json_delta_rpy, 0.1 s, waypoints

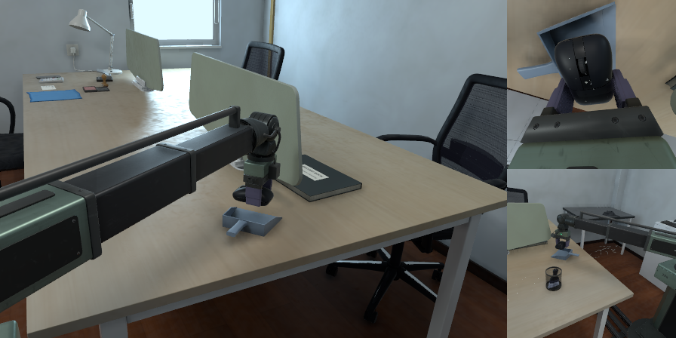R 488 -667 830, 0 1 -100, 65 -76 0, 62. Base. Camera -364 -196 1295, 82 -43 -37, -45 -89 4

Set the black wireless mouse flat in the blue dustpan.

{"arm": {"position": {"x": -0.1, "y": -0.1, "z": -3.4}, "grip": 0.62}, "base": {"forward": 0.0, "left": -0.5, "turn_left": 0.0}}
